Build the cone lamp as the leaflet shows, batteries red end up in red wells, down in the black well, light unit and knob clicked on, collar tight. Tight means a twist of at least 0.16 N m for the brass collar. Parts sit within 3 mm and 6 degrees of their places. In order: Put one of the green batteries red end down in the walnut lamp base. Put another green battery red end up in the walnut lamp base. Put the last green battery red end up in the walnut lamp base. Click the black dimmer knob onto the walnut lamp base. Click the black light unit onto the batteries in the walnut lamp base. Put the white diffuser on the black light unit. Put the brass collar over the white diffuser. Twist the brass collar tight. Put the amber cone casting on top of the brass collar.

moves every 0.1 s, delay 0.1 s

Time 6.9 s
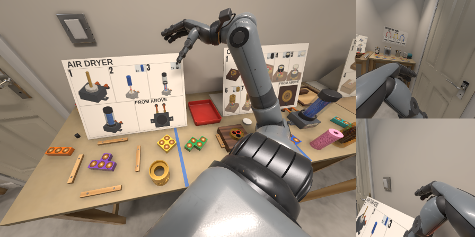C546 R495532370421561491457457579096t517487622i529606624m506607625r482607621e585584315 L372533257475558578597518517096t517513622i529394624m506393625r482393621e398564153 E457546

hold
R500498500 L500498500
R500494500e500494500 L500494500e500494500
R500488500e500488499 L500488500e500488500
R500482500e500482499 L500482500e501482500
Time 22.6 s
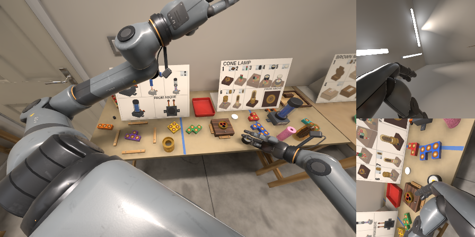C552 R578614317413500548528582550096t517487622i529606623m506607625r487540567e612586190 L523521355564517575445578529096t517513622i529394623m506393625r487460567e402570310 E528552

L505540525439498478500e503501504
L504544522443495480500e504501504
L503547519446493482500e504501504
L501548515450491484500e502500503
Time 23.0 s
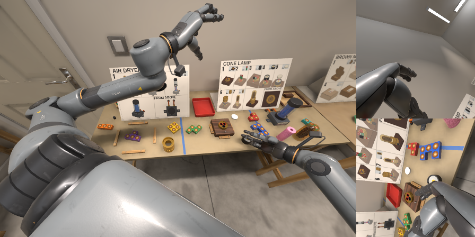C552 R578614317413500548528582550096t517487622i529606623m506607625r487540567e611586190 L526541364571552548471583452096t517513622i529394623m506393625r487460567e403571312 E528552

L500548512454488486500e504499505
L498547508459487488500e504499504
L497544504464487491500e502498503
L496541502469487493500e502498503
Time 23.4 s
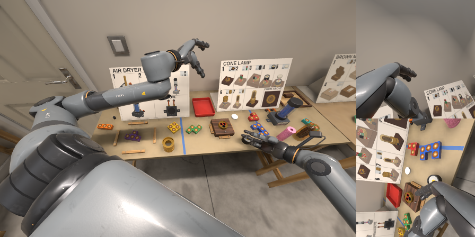C552 R578614317413500548528582550096t517487622i529606623m506607625r487540567e612586190 L525561367575561524496540409096t517513622i529394623m506393625r487460567e404571313 E528552

L495535500474487495500e502498503
L495531499478488497500e502499503
L495524498483491498500e502499502
L496519498488493498500e501499501
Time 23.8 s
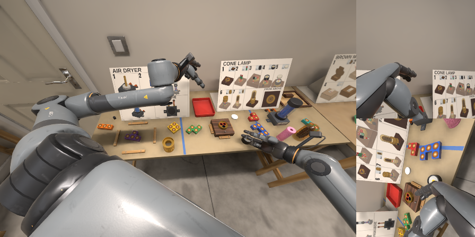C552 R578614317413500548528582550096t517487622i529606623m506607625r487540567e611586190 L523575366576564516514508401096t517513622i529394623m506393625r487460567e405571314 E528552

L497513499492495499500e501499501
L498506499496497500500
hold
L500500500
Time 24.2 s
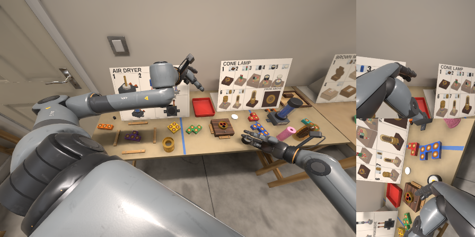C552 R578614317412500548528582550096t517487622i529606623m506607625r487540567e612586190 L522579366575564515520500402096t517513622i529394623m506393625r487460567e405571314 E528552

hold
hold
Rt500504501i500497501m500496500 L496496508499501502500t500496501i500503501m500504500
Rt500509502i499491501m500491500 L491491518499502504500t500491502i499509501m500510500
Rt500511501i499489501m500488500 L481487527499504505500t500489501i499511501m500512500
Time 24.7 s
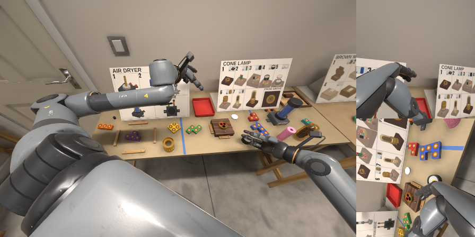C552 R578614317412500548528582550095t517491623i529602625m506603625r487540567e611586190 L520577370573566514518500402095t517509623i529398625m506397625r487460567e405568314 E528552

Rt500512501i499488500m500488500 L471484530499506505500t500488501i499512500m500512500e483465491
Rt500512500i499489500m500488500 L462483529499507505500t500488500i499511500m500512500
Rt500512500i499488500m500488500 L456483527500507505500t500488500i499512500m500512500
Rt500512500i499488500m500488500 L453486522500507504500t500488500i499512500m500512500
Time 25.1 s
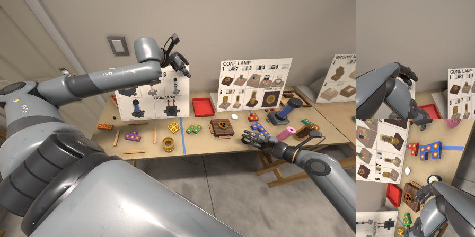C552 R578614317412500548528582550065t517506624i527587625m506588625r487540567e612586190 L505571382569572506509500400065t517495624i527413625m506412625r487460567e397552308 E528552

Rt500512500i499489500m500488500e500501500 L452488518500507503500t500488500i499511500m500512500e484485477
Rt500511500i499488500m500488500 L450490515500507503500t500489500i499512500m500512500e487507481
Rt500509500i499493500m500489500 L448491513500506503500t500491500i499507500m500510500
Rt500508500i499495500m500495500 L447492511500506503500t500492500i499505500m500505500
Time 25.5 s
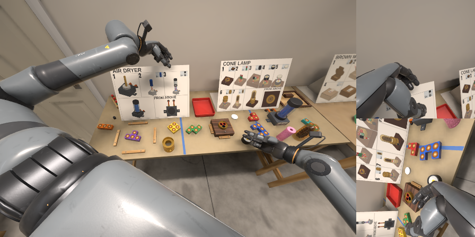C552 R578614317412500548528582550038t517519624i526573625m506573625r487540567e611586190 L484567389567574499499500400038t517481624i526427625m506427625r487460567e391553299 E528552

Rt500502500i500497500m500497500 L447494509500506503500t500498500i500503500m500503500
Rt500503500 L447495506500505503500t500497500
Rt500505499i500496499m500495499r500500499 L446497504500505503500t500495499i500504499m500504499r500500499
Rt500502500i500499500m500499500 L446498503500505503500t500498500i500501500m500501500r500500501
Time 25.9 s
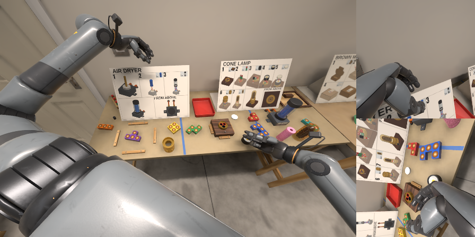C552 R578614317412500548528582550030t517523624i526570625m506570625r487540567e611586190 L461564392564577494491501400030t517477624i526430625m506430624r487460566e389561294 E528552

L446499503500504503500r500500501
L446501502500503504500
Rr500500501 L447502501500503505500e498501496
L447503500500503505500r500500499e498498498
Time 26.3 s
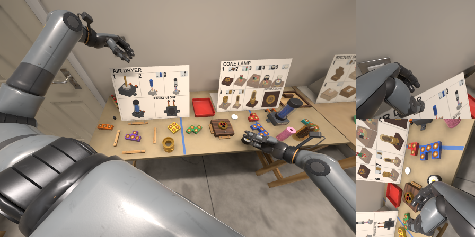C552 R578614317412500548528582550029t517524624i526570625m506570625r487540566e611586190 L437564393560580492486501401029t517476624i526430625m506430625r487460567e388564292 E528552

L447504500500503506500e499497499
L448508500501502508500e499497499
L449512500501501510500e498494499
L454517501501501513500
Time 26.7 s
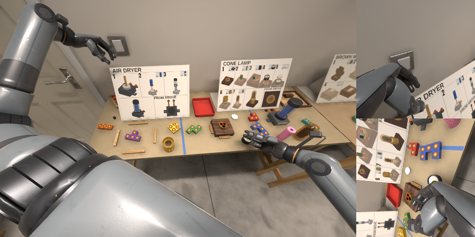C552 R578614317412500548528582550030t517524624i526570625m506570625r487540567e612586190 L415568393551586491482500402029t517476624i526430625m506430625r487460566e388562291 E528552

L460521503502501516500
L472527505503500519500
L482532506503500520500
L491539505503500519500
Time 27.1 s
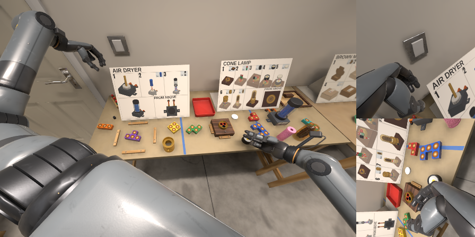C552 R578613317412500548528582550030t517524624i526570625m506570625r487540567e612586190 L400579395527596494482499402029t517476624i526430625m506430625r487460566e387561290 E528552

L495545504504501518500e497507490
L496550502503502516500e497507488
L496552499503503512500
L495552497502503508500
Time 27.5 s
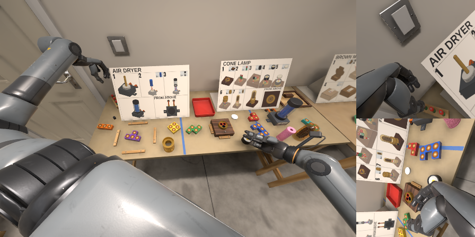C552 R578614317413500548528582550030t517524624i526570625m506570625r487540567e611586190 L397600396505600498479499402029t517476624i526430625m506430625r487460566e386565285 E528552

L495550497502503505500
L497542498501502503500
L499532498
L500520499
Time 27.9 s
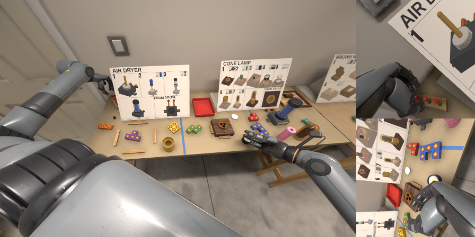C552 R578614317413500548528582550030t517524624i526570625m506570625r487540567e612586190 L396618395499600499476499403029t517476624i526430625m506430625r487460566e387571283 E528552

L500513500
hold
L499502499
hold
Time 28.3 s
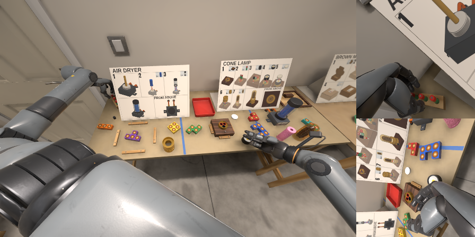C552 R578614317412500548528582550030t517524624i526570625m506570625r487540567e611586190 L396622395500600500476499403029t517476624i526430625m506430625r487460566e387573283 E528552

L500500500
L501500499t500498500i500502500m500502500
L505505495t500494499i500503499m500502499
L509512491t500498500i500502500m500502500e498502491
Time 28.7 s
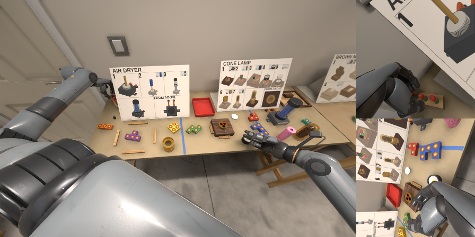C552 R578614317412500548528582550030t517524624i526570625m506570625r487540567e611586190 L396623394500600500476499403026t517475624i525432625m506432624r487460566e387573282 E528552

L511520492t500494498i500503499m500503499
L509524495t500501500i500500501m500500501
L506521499
R500500500 L502515500
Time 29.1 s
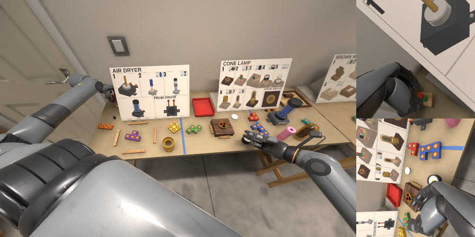C552 R578614317412500548528582550030t517524624i526570625m506570625r487540567e611586190 L400631392500600500476499403023t517472623i525433625m506433625r487460566e387576280 E528552

L501507500
L500502499
Li500500499
hold
